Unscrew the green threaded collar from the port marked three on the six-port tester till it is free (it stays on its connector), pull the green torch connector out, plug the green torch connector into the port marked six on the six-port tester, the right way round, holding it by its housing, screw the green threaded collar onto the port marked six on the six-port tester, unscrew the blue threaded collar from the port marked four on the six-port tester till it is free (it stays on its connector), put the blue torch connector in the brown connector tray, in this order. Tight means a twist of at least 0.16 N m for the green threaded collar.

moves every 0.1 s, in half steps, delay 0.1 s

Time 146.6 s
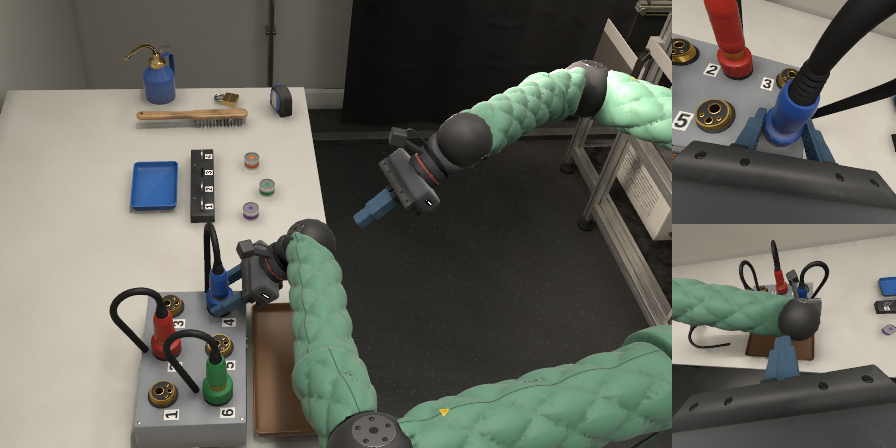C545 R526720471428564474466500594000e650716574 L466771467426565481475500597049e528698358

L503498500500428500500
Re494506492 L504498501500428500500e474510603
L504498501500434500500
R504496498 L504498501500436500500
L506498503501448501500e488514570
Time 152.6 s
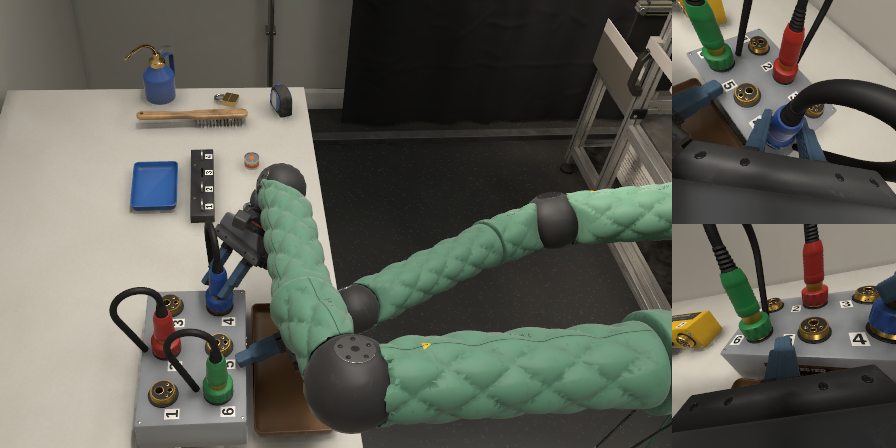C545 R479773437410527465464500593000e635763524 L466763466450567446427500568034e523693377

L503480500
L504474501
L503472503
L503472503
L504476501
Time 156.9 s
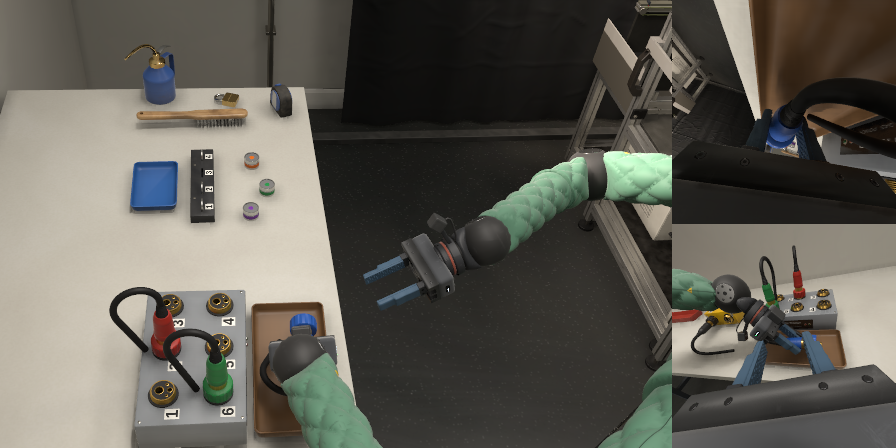C545 R535750459411529466464500593050e667768567 L508784454504574567401513492034e556702309

hold
hold
L503498500
L503502500
L504504501
L504506501
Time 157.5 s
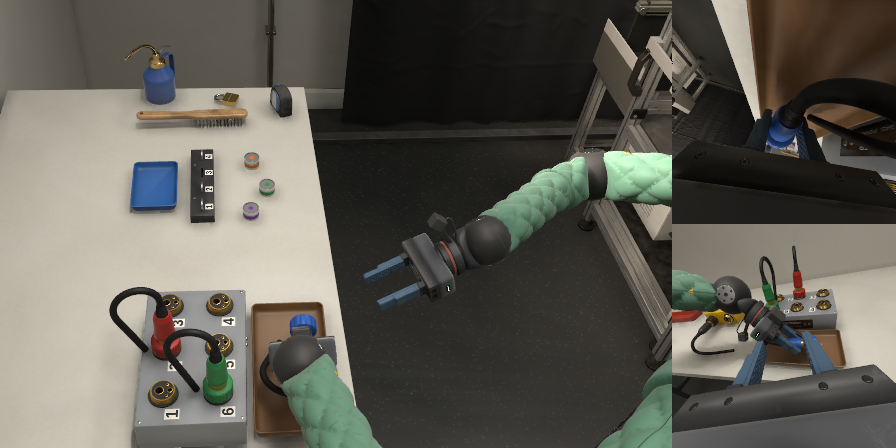C545 R535750459411529466464499593050e667767567 L508785455504574568401513492034e556702309

L503506500
L503506497
L504506498
L503506500
L503506500
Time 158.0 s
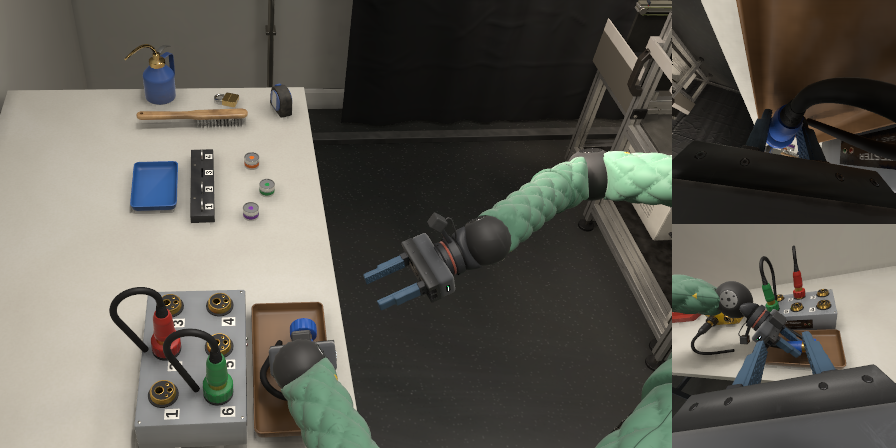C545 R535750459411529466464499593050e667767567 L508788454504574568401513492034e555702310

L503504500
L503504500503498500500
L503506500
L504506498500500500500
L504504501
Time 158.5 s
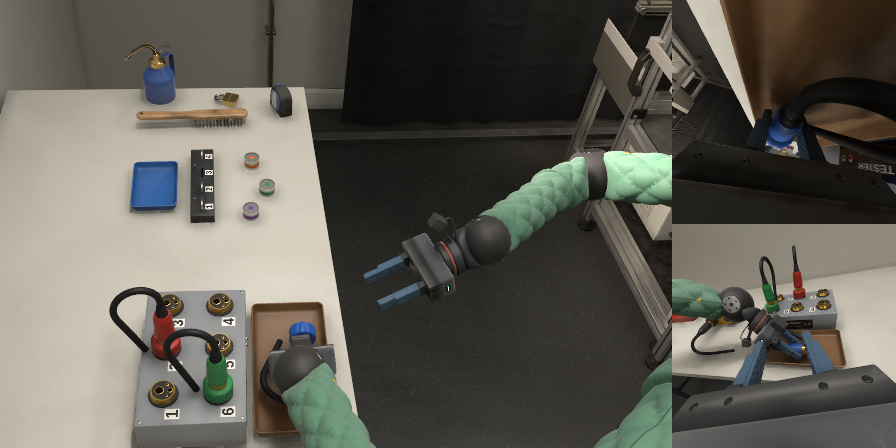C545 R535750459411529466464499593050e667767567 L508791454504573568401513491034e555703310

L503506500
L503506500
L503494500
hold
hold
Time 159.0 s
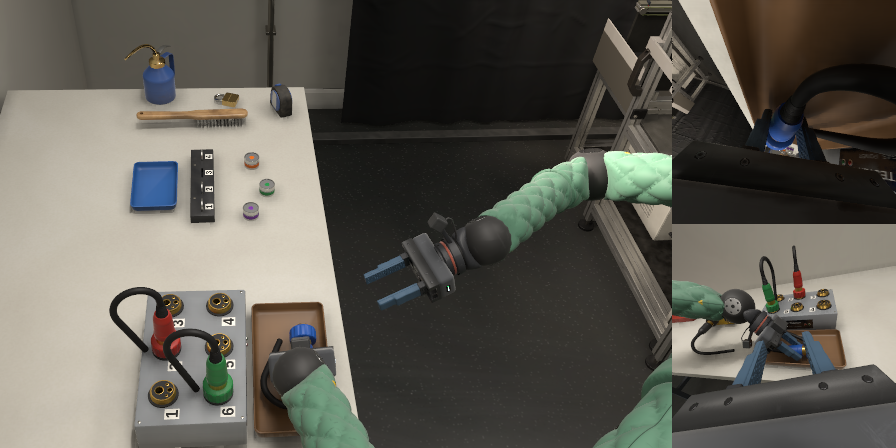C545 R535750459411529466464500593050e667768567 L508792455504573568401513492034e555703311

hold
hold
hold
L504496498500500500514
hold
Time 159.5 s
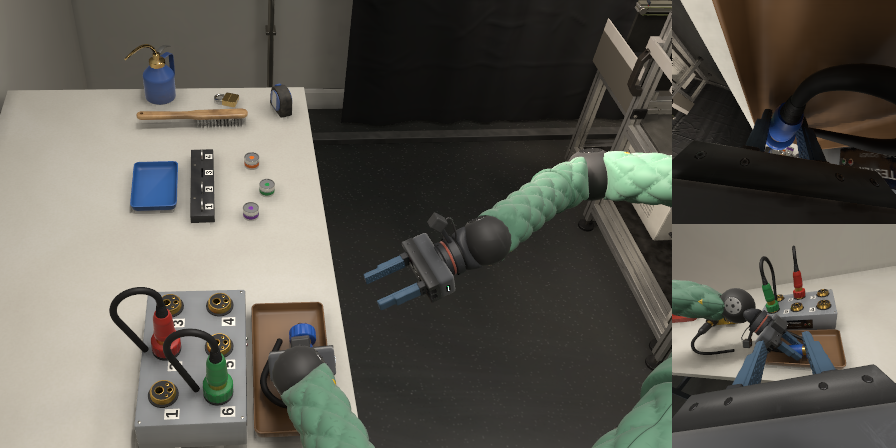C545 R535750459411529466464499593050e667767567 L508792454504573568401513492035e555703311

hold
hold
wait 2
L503488497
L504468487
L503442479
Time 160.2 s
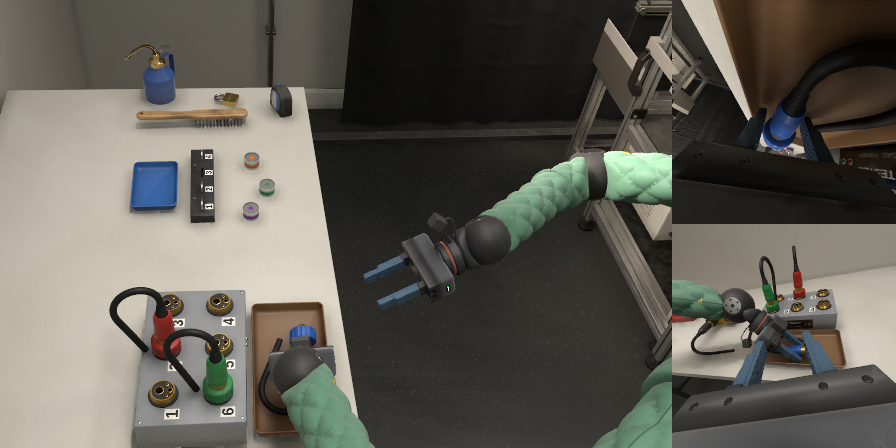C545 R535750459411529466464500593050e667768567 L508790454504573568401513492048e556702309

L502416477
L502394480
L504386490
L503388494
L501394496e508502491
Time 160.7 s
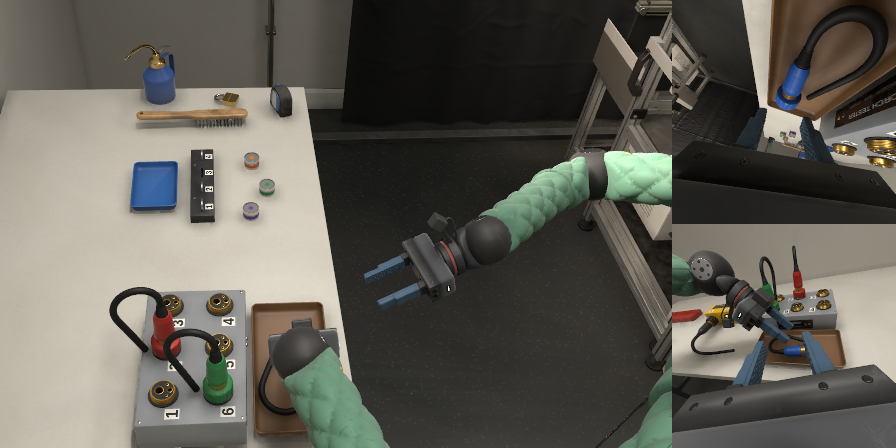C545 R535750459411529466464499593050e667768567 L508766449504573568401513491048e564700301

L503406494e504504493
L503426494e500504497
L503448497e497500503
L504472498e495500506
Le492500506
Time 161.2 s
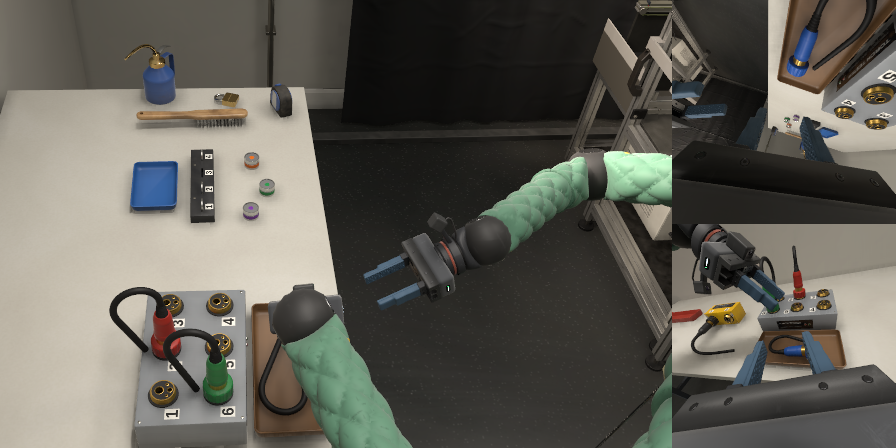C545 R535750459411529466464499593050e667768567 L508747448504573568401513492048e566700299

hold
hold
L503496500
hold
L501496499
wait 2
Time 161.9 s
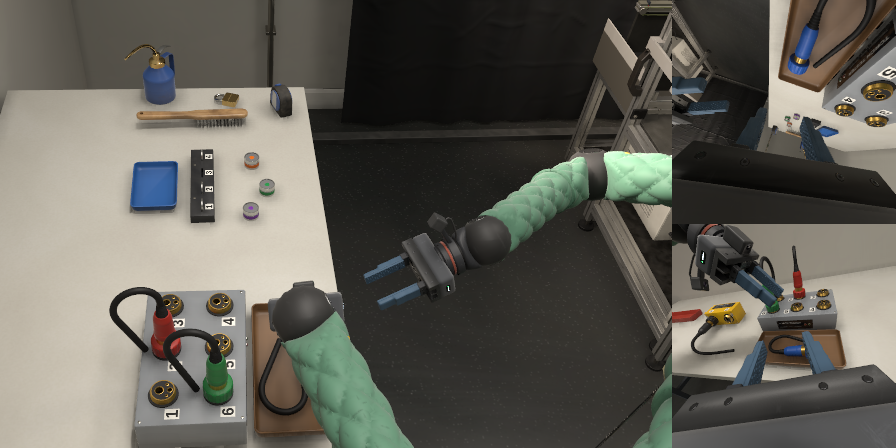C545 R535750459411529466464499593050e667768567 L508747447504573568401513492048e566700299

hold
hold
hold
hold
hold
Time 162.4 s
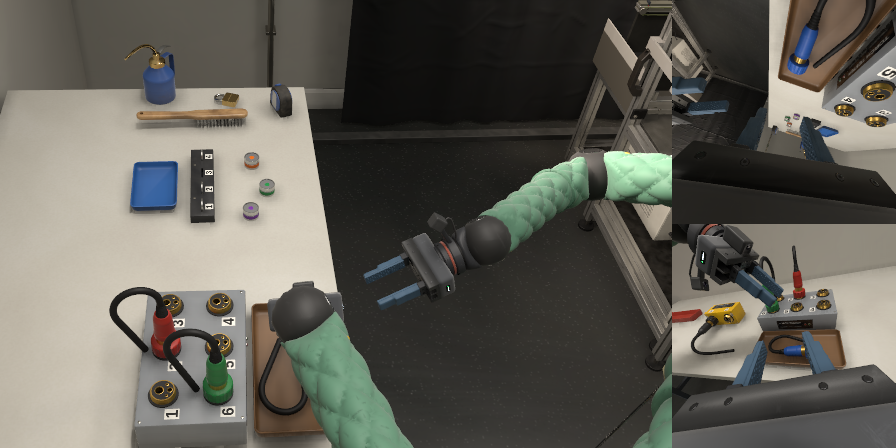C545 R535750459411529466464500593050e667768567 L508747447504573568401513492048e566700299

hold
hold
hold
hold
hold
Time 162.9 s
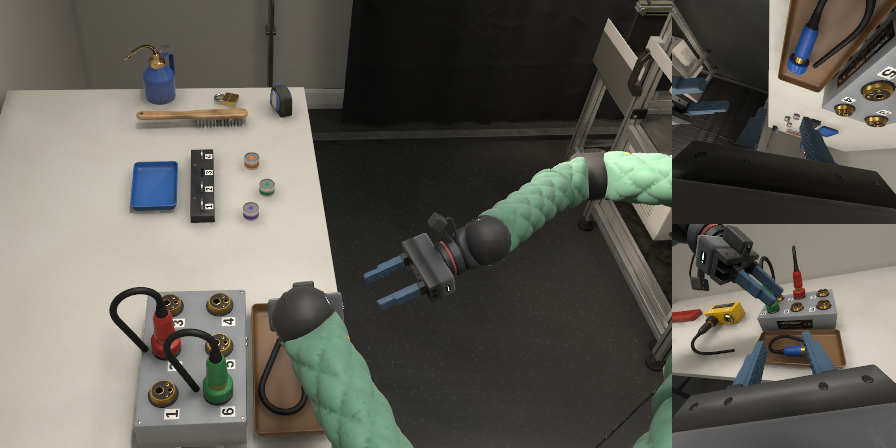C545 R535750459411529466464499593050e667768567 L508747447504573568401513492048e566700299

done
